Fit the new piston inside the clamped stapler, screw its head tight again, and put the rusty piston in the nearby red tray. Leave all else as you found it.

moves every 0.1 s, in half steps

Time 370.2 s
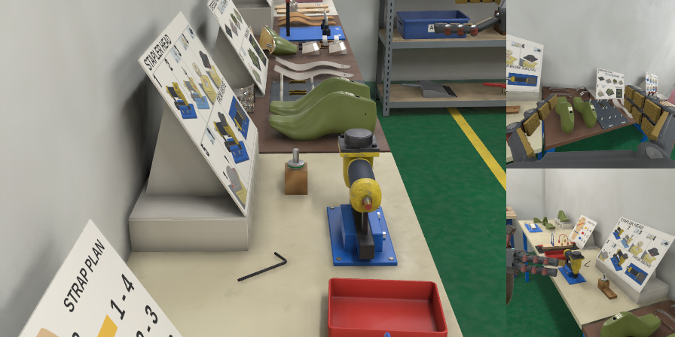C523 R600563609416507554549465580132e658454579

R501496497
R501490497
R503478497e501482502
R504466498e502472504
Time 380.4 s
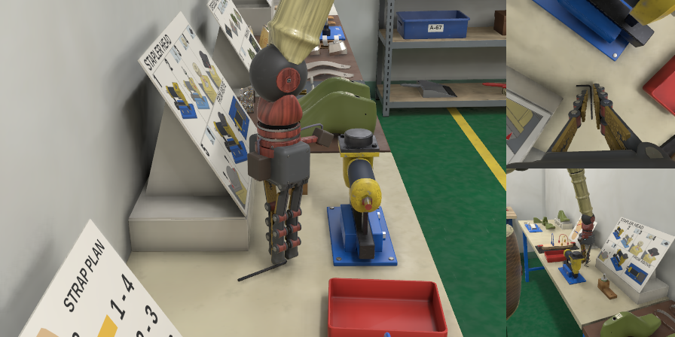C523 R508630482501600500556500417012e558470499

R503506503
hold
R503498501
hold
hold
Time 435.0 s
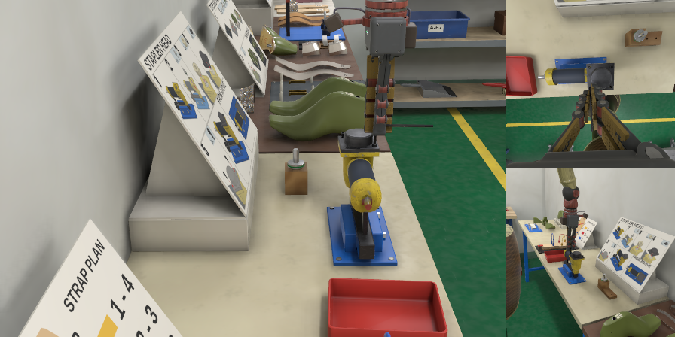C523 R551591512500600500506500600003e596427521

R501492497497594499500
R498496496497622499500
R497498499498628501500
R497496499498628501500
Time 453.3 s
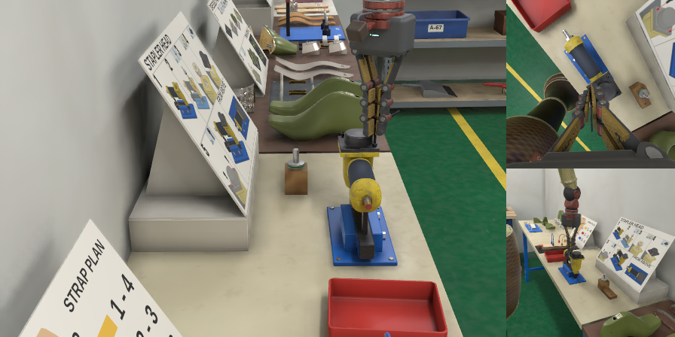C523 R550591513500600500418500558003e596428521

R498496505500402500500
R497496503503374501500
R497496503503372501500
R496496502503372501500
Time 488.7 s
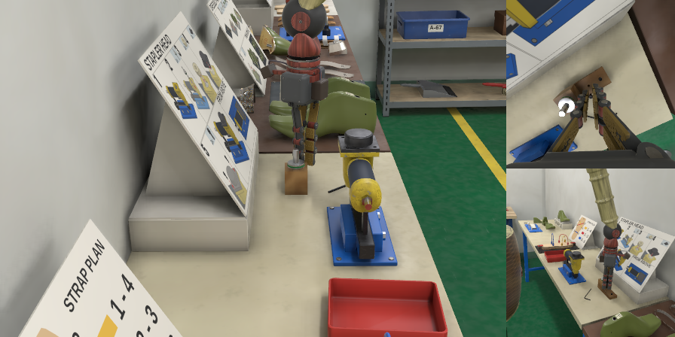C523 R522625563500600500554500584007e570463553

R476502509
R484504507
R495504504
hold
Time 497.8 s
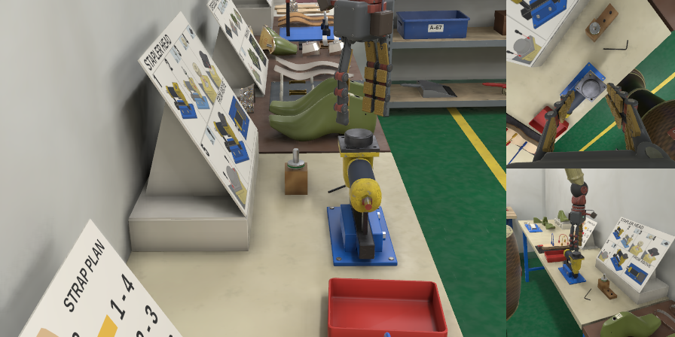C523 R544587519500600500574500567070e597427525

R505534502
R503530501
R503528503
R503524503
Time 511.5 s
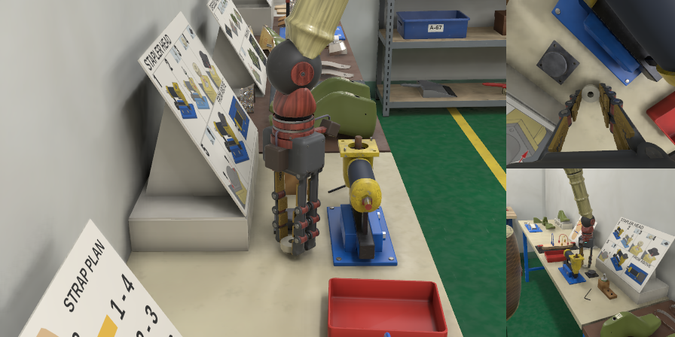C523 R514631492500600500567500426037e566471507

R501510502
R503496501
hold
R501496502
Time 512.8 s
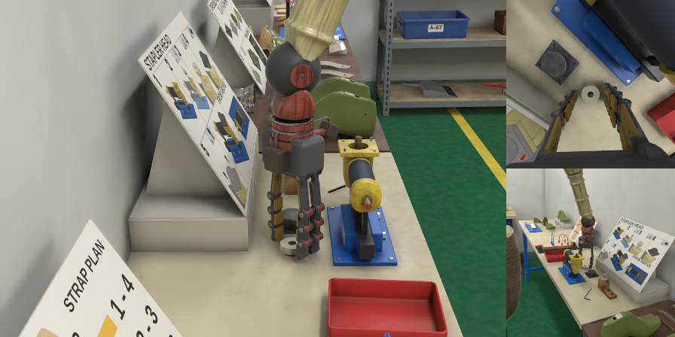C523 R514631492500600500567500426056e566472507

hold
hold
R503472503
R503444503500498500500
R501414502500490500500
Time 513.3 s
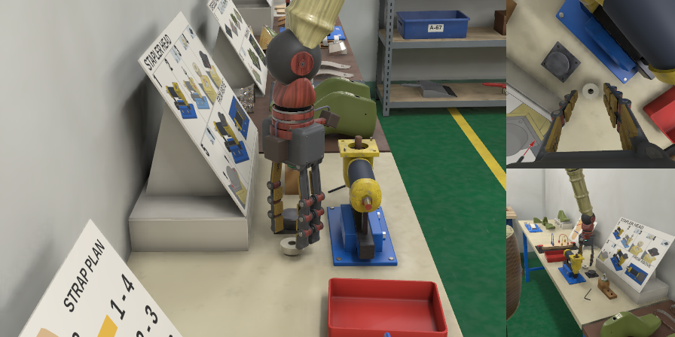C523 R514625492500600500568500427056e567468507

R503402501500480500500
R501388502500468500500
R501380502500460500500
R503376503502454499500
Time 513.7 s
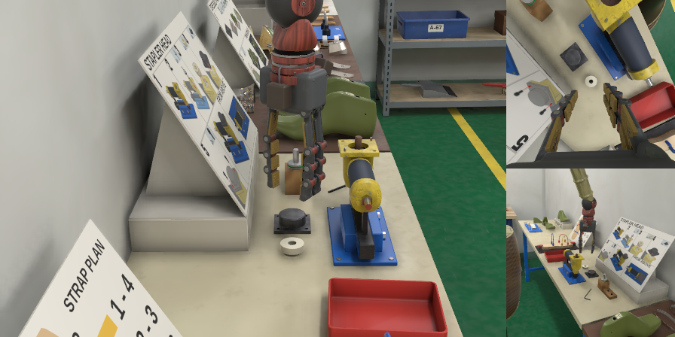C523 R514603492499600499583500444056e575452509

R510382507502454499500
R522402519502458499500
R537430534501464497500
R556462551501470497500
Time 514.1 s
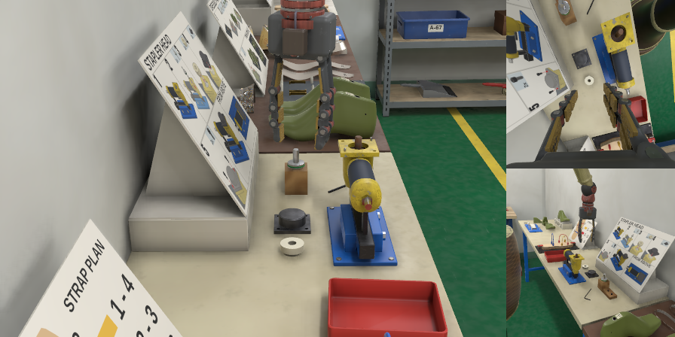C523 R519586496500600500595500469056e584438513

R570482563500474500500
R579494567500476500500
R580496569502476499500
R580498569502478499500
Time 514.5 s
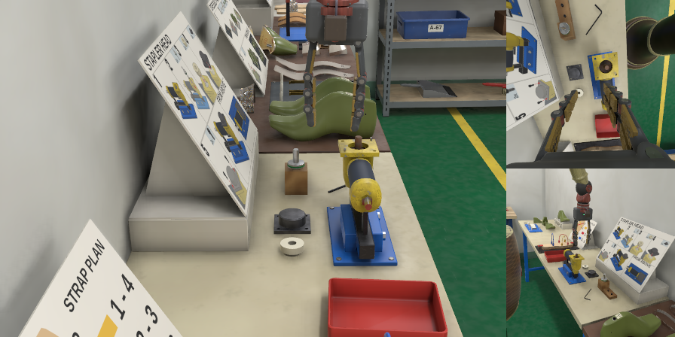C523 R534585510499600500599501486056e592430520

R577500568502478499484
R558508550502484499500
R536518532501490497500
R515516513
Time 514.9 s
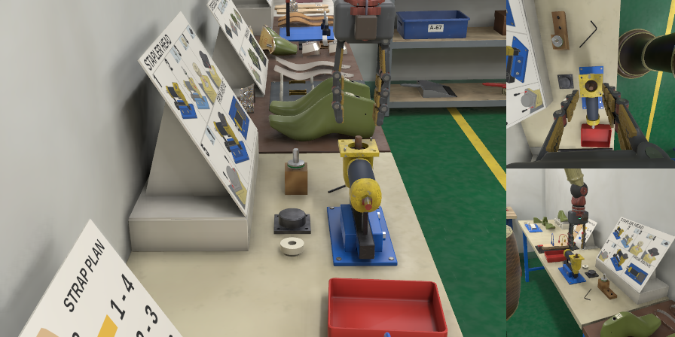C523 R544588518500600500600500495047e596428525

R504506505500498500500
hold
hold
hold
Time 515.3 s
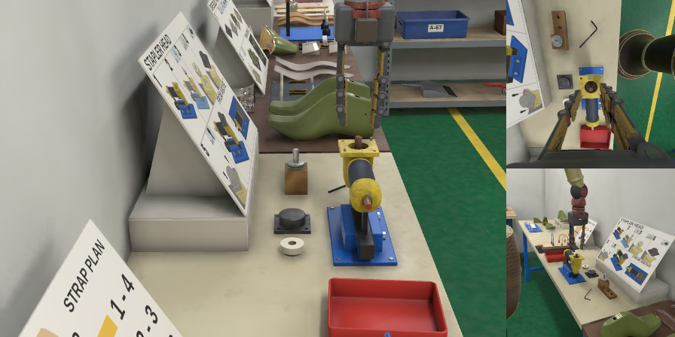C523 R544588518500600500600500496040e596428525

hold
hold
hold
hold
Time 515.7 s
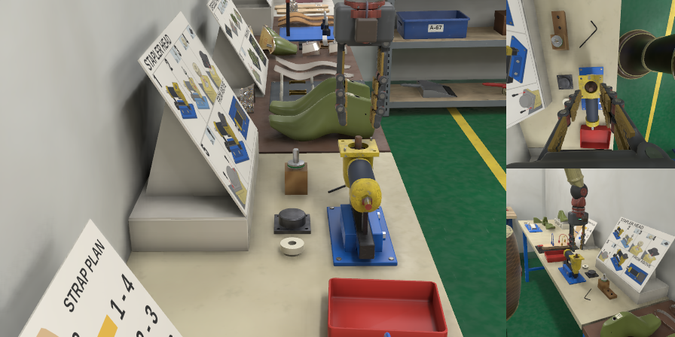C523 R544588518500600500600500496040e596428525

hold
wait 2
R503510503500500500484
R503524501
R504532500
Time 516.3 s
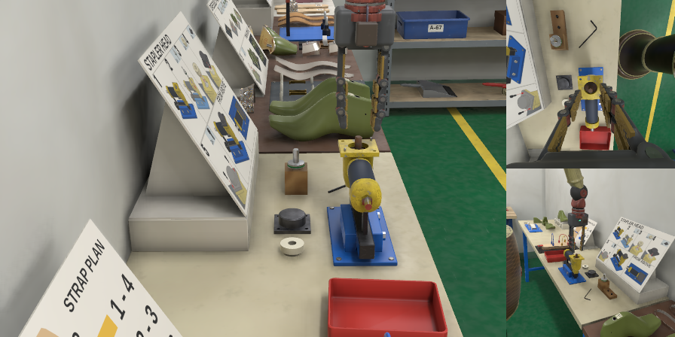C523 R544591519500600500600500496040e595430525

R503530501
R501526502
R502522504
R503512503
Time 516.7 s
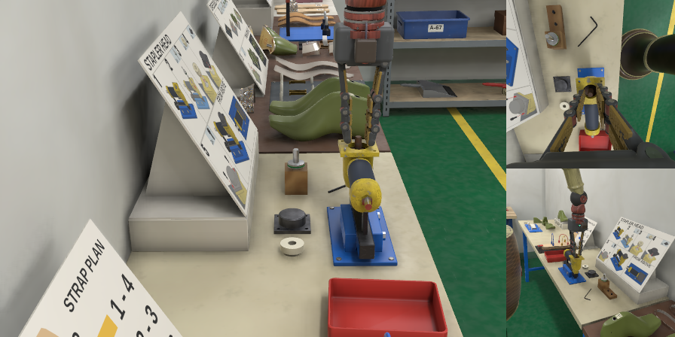C523 R544597518500600500600500496024e591434524

hold
hold
R503496501500500500476
hold
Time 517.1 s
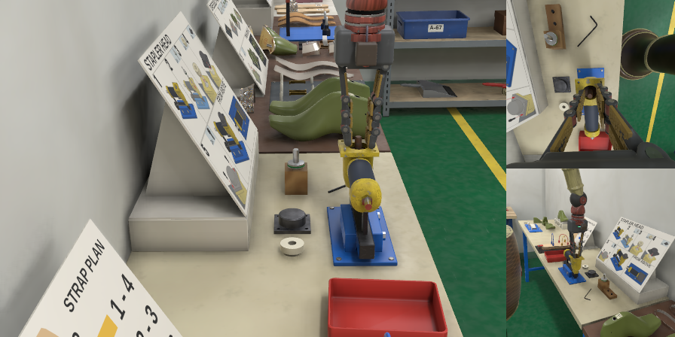C523 R544597518500600500600500496024e591434524

hold
hold
hold
hold
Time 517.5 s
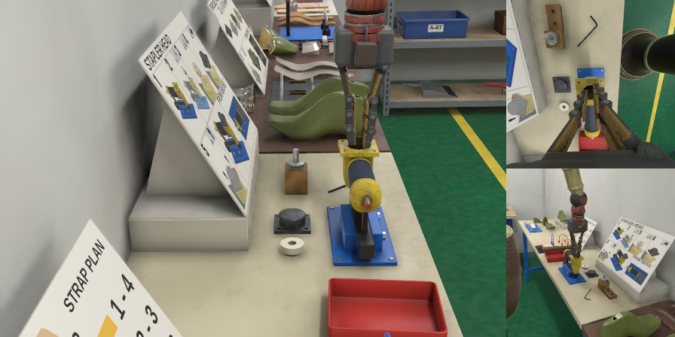C523 R544597518500600500600500496010e590434524

hold
hold
hold
hold
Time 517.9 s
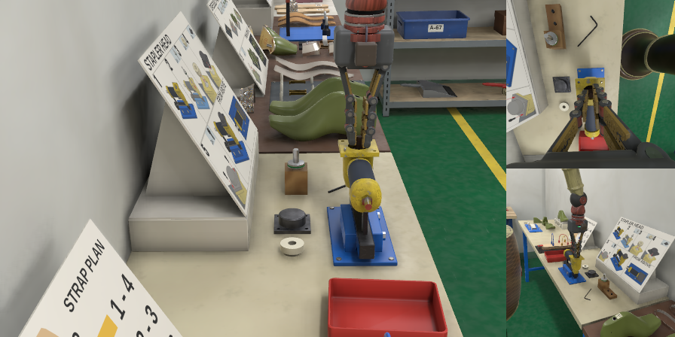C523 R544597518500600500600500496009e590434524

R503478503
R503460503
R503446501
R503446501
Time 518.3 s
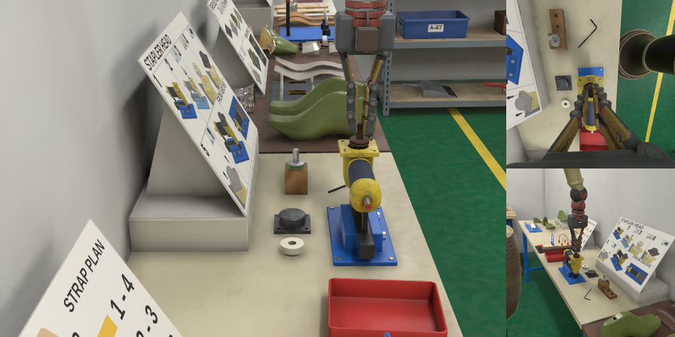C523 R544590518500600500600500496009e594430525

R501442502
R501440502
R499432494503498501500
R500432480507492501500
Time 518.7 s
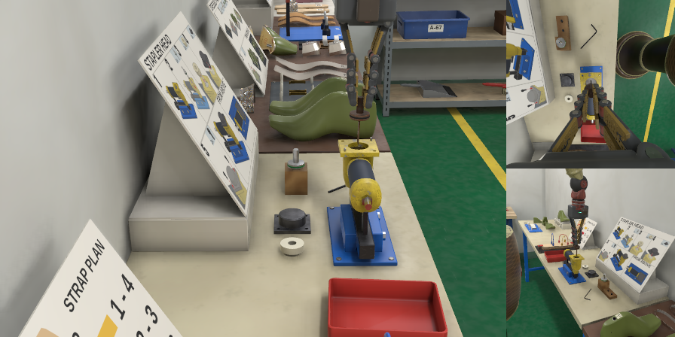C523 R544578518499600501600501497009e602423525

R499452441518476505500
R498478400528458509500
R497496372536448512500
R494500366536446512500
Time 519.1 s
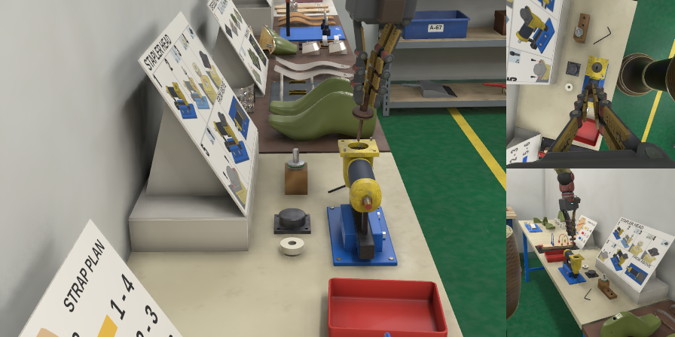C523 R543574498490597520597505526009e607422512

R496500370536446512500
R497500378535446515500
R503510386533446520500
R508524391530446523500
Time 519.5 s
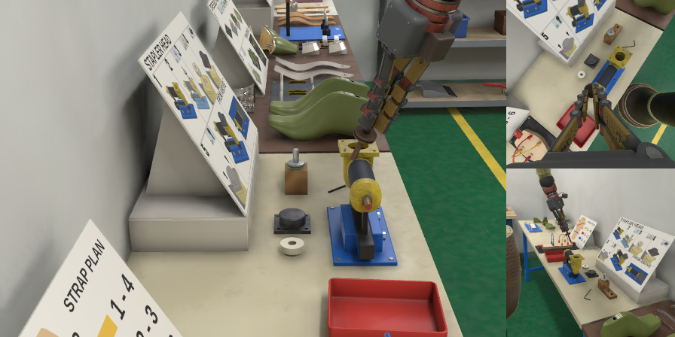C523 R542576474469588537580503560009e610429492

R516544400528444527500
R520560409526442532500
R524574419523440536500
R528582421520440539500
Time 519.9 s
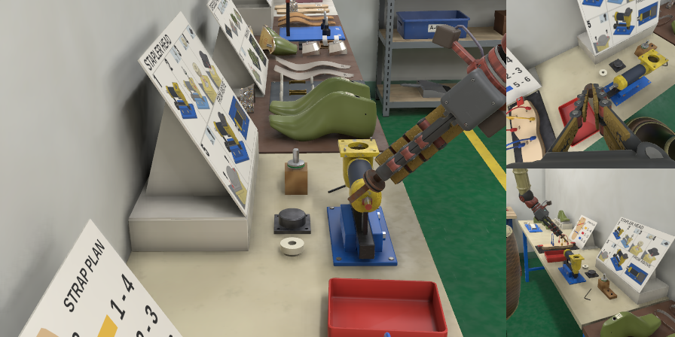C523 R545588455437570533549504587009e616444474

R530584425519440537500
R528584430518444536500
R522580448512456525500
R515574471507472516500
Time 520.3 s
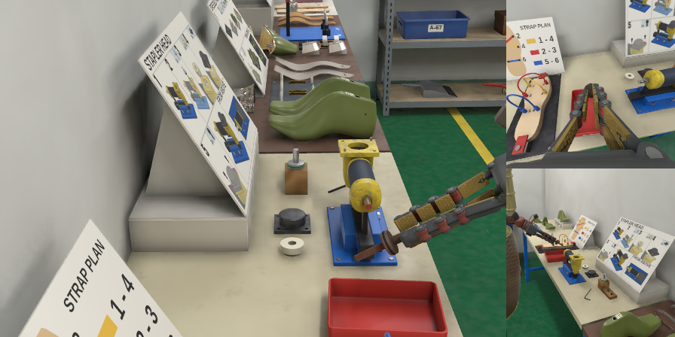C523 R549605441415552514517501599009e622467461

R507566492503486507500
R502558504
R501536506
hold
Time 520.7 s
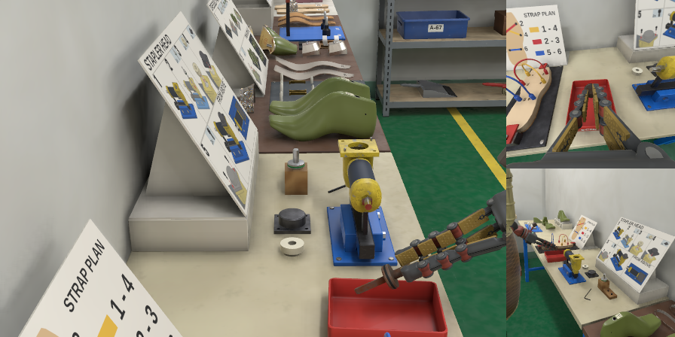C523 R550615441414549511513500599009e621479457

hold
hold
hold
hold
R499496503
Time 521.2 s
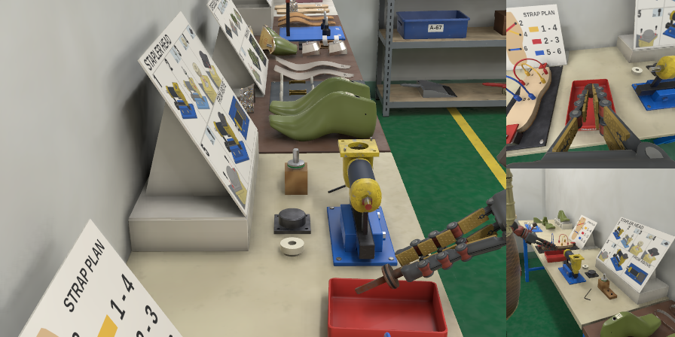C523 R550615441414550511513500599009e621479457

hold
hold
hold
R491512504500498500500
